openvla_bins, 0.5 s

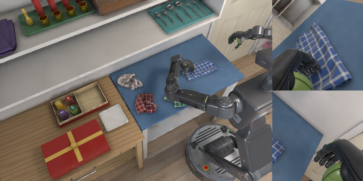R 700 -330 1612, 3 54 84, -53 -71 47, 40, tips 15 19 124, 21 74 125, 4 75 126, -12 75 122, -28 77 109. L 398 -138 1720, 9 52 85, -92 37 -14, 48, tips 15 -15 124, 21 -79 125, 4 -78 125, -12 -79 121, -27 -81 109. Base. Camera 2206, -4 -54 -84

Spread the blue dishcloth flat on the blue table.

128 128 128 128 128 128 107 128 128 128 128 128 128 128 128 128 128 128 128 128 128 128 126 130 128 128 127 126 129 128 128 128 128 128 128 128 128 128 128 128 128 128 128 128 128 128 128
